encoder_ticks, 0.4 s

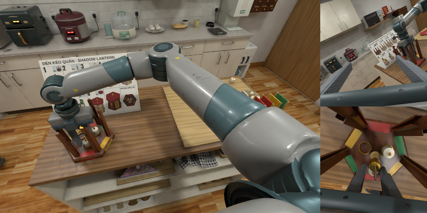R joints 89 6 -98 88 -87 82 95, 559 82 50, -8 2 -100, -23 -97 0, 40. L joints -3 40 54 119 -69 78 -52, 465 475 292, 75 -66 -7, -64 -70 -31, 128. Torso joints 724. Base. Head -28 45. Camera 127 -35 582, 63 -33 -70, -46 -89 0
3057,2116,939,3055,1061,2977,3131,40,2009,2506,2665,3399,1262,2932,1451,128,724,0,0,2048,1735,2555

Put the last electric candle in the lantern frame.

3070,2117,947,3057,1073,2987,3131,40,2009,2506,2665,3399,1262,2932,1451,128,724,0,0,2048,1735,2555
